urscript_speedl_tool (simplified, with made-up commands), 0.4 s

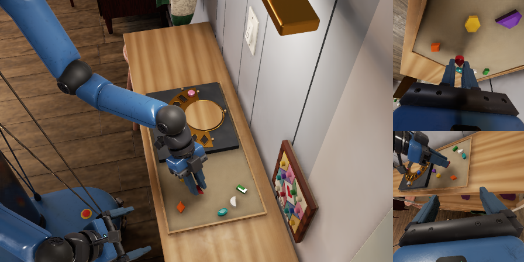R -148 992 446, 64 58 51, 44 28 -85, 94. L 3 1041 596, 29 90 -33, 74 0 67, 19. Base. Camera 1981, 0 80 60, 100 0 0

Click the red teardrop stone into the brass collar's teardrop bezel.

right: speedl(in_tool([0.000, 0.000, 0.000, 0.00, 0.00, 0.00]), a=5)
right: rq_move(0)
left: speedl(in_tool([0.142, 0.089, -0.123, -0.28, -0.01, -0.57]), a=5)
left: rq_move(254)
set_base([0.000, 0.000, 0.000])
